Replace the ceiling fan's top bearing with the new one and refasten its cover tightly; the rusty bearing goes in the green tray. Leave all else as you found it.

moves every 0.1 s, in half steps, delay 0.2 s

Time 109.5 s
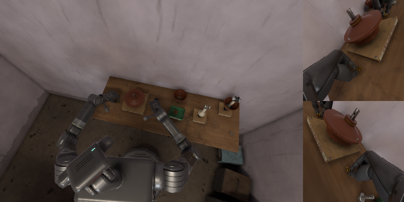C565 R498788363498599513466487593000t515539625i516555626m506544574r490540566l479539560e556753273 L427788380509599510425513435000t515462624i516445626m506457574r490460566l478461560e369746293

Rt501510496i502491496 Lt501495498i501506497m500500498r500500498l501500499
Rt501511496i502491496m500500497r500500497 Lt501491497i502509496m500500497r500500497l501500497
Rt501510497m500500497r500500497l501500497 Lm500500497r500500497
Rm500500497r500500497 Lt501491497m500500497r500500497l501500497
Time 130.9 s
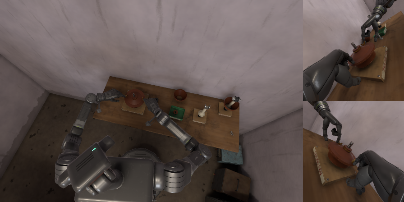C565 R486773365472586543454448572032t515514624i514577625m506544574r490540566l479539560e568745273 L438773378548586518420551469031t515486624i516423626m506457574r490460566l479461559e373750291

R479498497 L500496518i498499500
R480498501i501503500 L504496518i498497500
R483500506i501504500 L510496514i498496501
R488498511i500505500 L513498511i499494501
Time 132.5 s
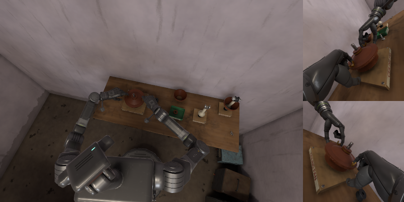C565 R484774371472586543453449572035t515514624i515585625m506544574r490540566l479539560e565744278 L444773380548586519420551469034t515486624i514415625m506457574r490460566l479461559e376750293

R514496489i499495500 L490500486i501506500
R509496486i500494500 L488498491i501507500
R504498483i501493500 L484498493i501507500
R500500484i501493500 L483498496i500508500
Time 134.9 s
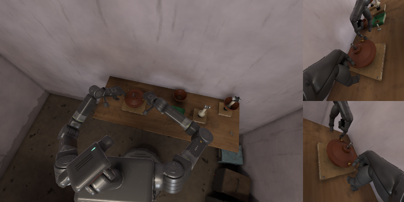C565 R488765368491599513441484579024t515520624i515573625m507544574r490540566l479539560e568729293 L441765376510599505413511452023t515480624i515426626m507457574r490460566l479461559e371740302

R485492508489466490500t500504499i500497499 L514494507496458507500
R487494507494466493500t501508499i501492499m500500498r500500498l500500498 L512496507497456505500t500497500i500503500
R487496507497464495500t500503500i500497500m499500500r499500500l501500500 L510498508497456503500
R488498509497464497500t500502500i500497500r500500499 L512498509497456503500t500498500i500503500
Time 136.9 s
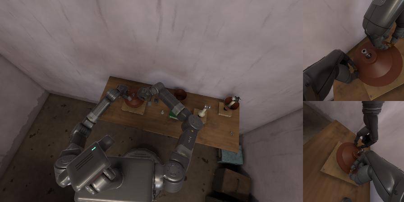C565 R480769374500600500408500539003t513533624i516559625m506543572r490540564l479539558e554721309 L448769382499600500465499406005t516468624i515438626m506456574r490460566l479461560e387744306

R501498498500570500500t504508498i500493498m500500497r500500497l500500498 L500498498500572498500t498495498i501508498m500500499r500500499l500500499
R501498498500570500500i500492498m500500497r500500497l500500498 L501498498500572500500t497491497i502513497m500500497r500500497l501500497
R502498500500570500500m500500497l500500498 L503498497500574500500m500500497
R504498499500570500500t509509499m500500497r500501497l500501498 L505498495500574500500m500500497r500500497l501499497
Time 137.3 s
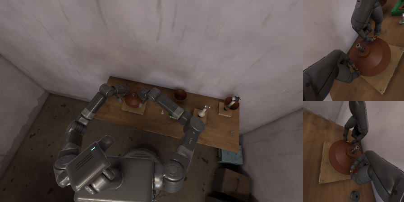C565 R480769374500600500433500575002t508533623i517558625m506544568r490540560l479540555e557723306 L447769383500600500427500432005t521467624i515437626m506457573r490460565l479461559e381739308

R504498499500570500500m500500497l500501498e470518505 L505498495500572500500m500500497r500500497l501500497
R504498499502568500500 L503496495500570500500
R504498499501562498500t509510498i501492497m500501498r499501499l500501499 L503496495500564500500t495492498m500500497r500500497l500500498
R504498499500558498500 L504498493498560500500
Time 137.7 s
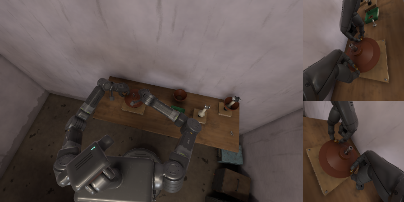C565 R480769374499600500472500596001t506534623i517557625m507544565r491541557l479541552e553727306 L447769383500600500404500471004t522466624i515438626m506456569r491460561l480461555e382734314

R506498499500550498500 L504498491498554500500t491493498m500500497r499499497l500499498
R506498499500544500500i499493498r500502499 L505498488498548500500
R508498498500532500500 L505498486498534500500t487492498i502513496m500500497l500499499
hold
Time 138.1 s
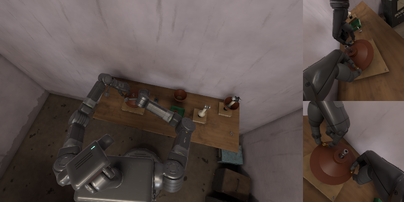C565 R479769374500600500506500600000t500535622i518555624m507545563r490541557l478542551e546730307 L447768384501600501400501506003t529465623i515438626m507456566r490460558l479460552e389728319

R509498496 L503498485499508502500t487492498m500499498r500499499l500499499
hold
Rt517508500i499495498
R509498496500488498500t517507500i499496498 L503498485499492502500r500498499
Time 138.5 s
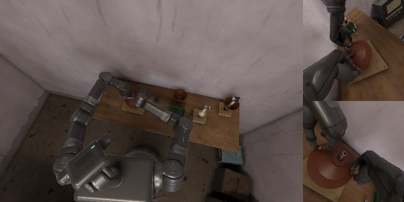C565 R479769375500600500515500599000t498535621i518555625m507545563r490543556l478542551e543731308 L447768384501600501401501515003t530465623i515438626m507456564r490459557l478459551e391726321

R509498496500452498500t517507501e542482496 L503500485499460502500
R509498496500418500500t517506501i500497499r500500501e564470491 L503500485499430502500t489493498i502512496r500499500
R509498496500404500500t515503501i499501500m500499504r500500503l500500501 L503500487498418500500t489497499i501507498m500501503r500501503l500500502
R506496499500412502500t512497501i499506500m500500506r500499504l501498505 L504496491498424500500t491503500i500500499m500501504r500501504l500501503
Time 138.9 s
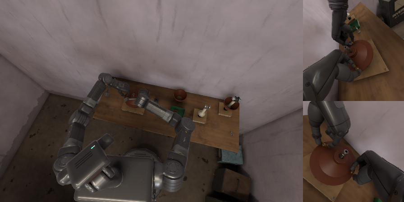C565 R479769374501600500496500600001t501534622i518555625m507545563r490543556l478542551e546730308 L447768384500600501400500499003t526465624i515439626m507455563r490457556l478459551e389728320

R504492501500430502500t508495501i497507500m500498508r500498505l501498507 L503492493500438498500t493507501i499496500m500501506r500502508l501502507
R502484501500452502500t507494501i498507500m500499507r500499503l500499503 L501484496500456500500t495507501r500500505l500501504
R500476500500474500500t505496501i497506501m500500502r500500502l500500502 L500476498500476500500t496505501i500497500r500500504
R501464496502490501500t503498500m500501502r500500502l500500502 L495466497502490500500t499501500i500499500m500500502l500500502
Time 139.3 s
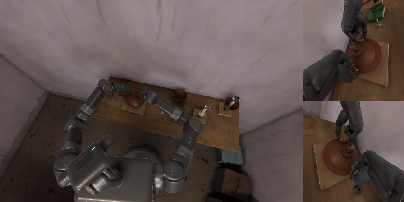C565 R480768374500600500447500585007t513531624i516562625m507543571r490541561l479540557e556725306 L448768382500600500411500455007t516469624i515436625m507457569r490459563l479461556e382734313

R509450488507498504500t500499500l501499503 L484452493504498493500i500501500m500500502r500500502
R523444474515502511500t499501500i500499500r500500502l500500501 L468444487509500486500t501499500i500501500m500500502r500501501
R540446460523504517500i500498500r500500502l500500501 L448446481513500476500m499500502r500501501
R549458447529506520500t499501500 L435456476518500471500m499500502
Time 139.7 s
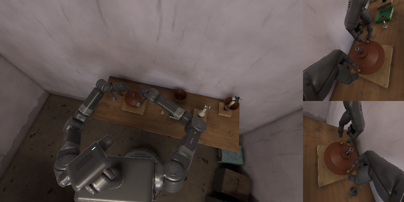C565 R481761373499600503441497580012t516528624i515566626m507544574r490541564l479539559e558722306 L446761382503600502414503449010t514471624i515435626m507457571r490459565l478461559e379734311

R555462444532506521500r500499501 L426462474521500466500m500500502
R552464442532506523500r500499501 L426464474521500466500
R555464444532506523500 L427466476521500466500
R551466447532506521500 L431468477519500467500
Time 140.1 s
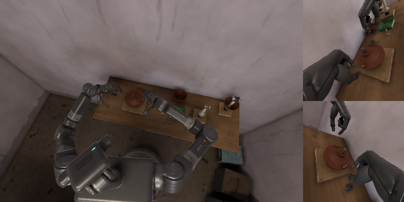C565 R490753365487597522446474580010t515529624i515565626m507544574r490541566l478539560e573723293 L435753378522597514417526450009t515471624i515436626m506457574r490460566l478461559e366737302

R549470454529506518500 L438470480517500469500
R538476460522504515500 L446474482512500474500e468506450
R526482471515502513500e528488446 L462482488510500483500
R516490482510502508500 L476490493506500490500
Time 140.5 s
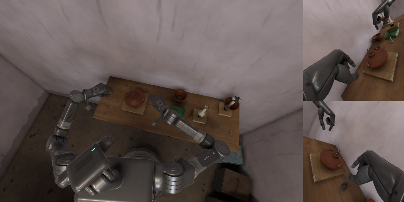C565 R499747356475588541454452574010t515529624i515565626m507544574r490540566l478539560e585723274 L423746375541588525425548455009t515471624i515436626m507457574r490460566l478461559e356739288

R509494494 L489494496503500495500
L498498499
hold
hold
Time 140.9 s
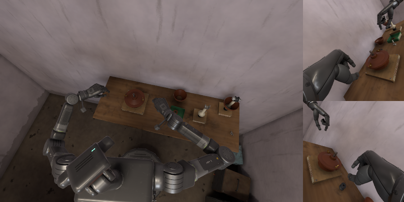C565 R502745353472584547457445572010t515529624i515565626m507544574r490540566l478539560e589722266 L419744374546584529428554457009t515471624i515436626m507457574r490460566l478461559e353740283

hold
hold
hold
L502500500
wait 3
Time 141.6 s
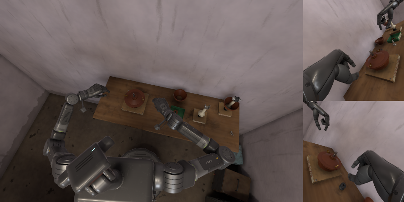C565 R502745353472584547457446572010t515529624i515565626m507544574r490540566l478539560e589722266 L419745374546584528428554457009t515471624i515436626m507457574r490460566l478461559e353740283

hold
hold
hold
hold
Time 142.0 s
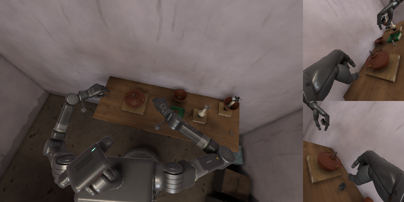C565 R502745353472584547457446572010t515529624i515565626m507544574r490540566l478539560e589722266 L419745374546584528428554457009t515471624i515436626m507457574r490460566l478461559e354740283

hold
hold
hold
hold
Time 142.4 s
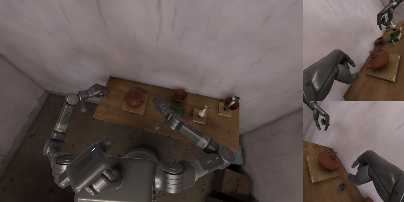C565 R502745353472584547457446572010t515529624i515565626m507544574r490540566l478539560e589722266 L419745374546584528428554457009t515471624i515436626m507457574r490460566l478461559e354740283

done
